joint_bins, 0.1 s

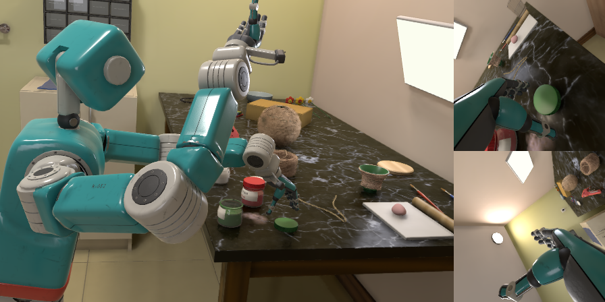R joints 118 47 -58 99 -82 8 17, 376 -70 480, 20 29 94, 40 85 -35, 63, tips 10 -13 78, 14 75 79, 3 75 80, -8 76 77, -19 73 64. L joints 90 14 -62 59 36 -84 55, 530 93 48, 0 0 -100, -95 -32 0, 63, tips 10 8 81, 14 -69 82, 3 -70 83, -8 -70 80, -19 -69 68. Torso joints 176. Camera 164 -834 476, 22 93 -29, 97 -20 9

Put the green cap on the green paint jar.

115 131 139 137 126 111 158 255 128 128 128 128 128 128 128 128 128 128 128 128 128 128 128 128 128 128 127 128 129 128 255 128 128 128 128 128 128 128 128 128 128 128 128 128 128 128 129
